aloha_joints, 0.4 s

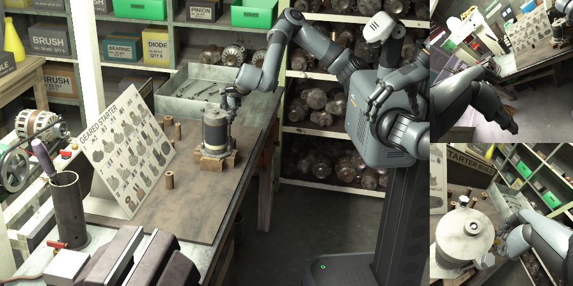R joints 119 55 -103 113 97 -104 146, 541 -147 974, 1 -5 -100, 27 -96 5, 20, tips 16 29 123, 25 65 124, 6 65 125, -13 40 66. L joints -65 83 136 114 126 -115 25, 208 422 1249, 0 1 -100, -100 0 0, 96, tips 17 13 122, 29 -106 123, 6 -107 125, -18 -107 121. Torso joints 516. Base. Camera 736 1583 1848, -7 -87 -49, -100 8 -1
[-1.140, 1.450, 2.373, 1.996, 2.190, -2.011, 0.428, 1.00, 0.017, 0.013, 0.122, 0.029, -0.106, 0.123, 0.006, -0.107, 0.125, -0.018, -0.107, 0.121, 2.077, 0.965, -1.792, 1.974, 1.686, -1.810, 2.553, 0.20, 0.016, 0.029, 0.123, 0.025, 0.065, 0.124, 0.006, 0.065, 0.125, -0.013, 0.040, 0.066, 0.516, 0.000, 0.000, 0.000]

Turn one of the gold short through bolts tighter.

[-1.140, 1.450, 2.375, 1.994, 2.190, -2.012, 0.427, 1.00, 0.017, 0.013, 0.122, 0.029, -0.106, 0.123, 0.006, -0.107, 0.125, -0.018, -0.107, 0.121, 2.097, 0.965, -1.803, 1.972, 1.700, -1.807, 2.546, 0.20, 0.017, 0.029, 0.123, 0.025, 0.065, 0.124, 0.006, 0.065, 0.124, -0.013, 0.040, 0.066, 0.515, 0.000, 0.000, 0.000]
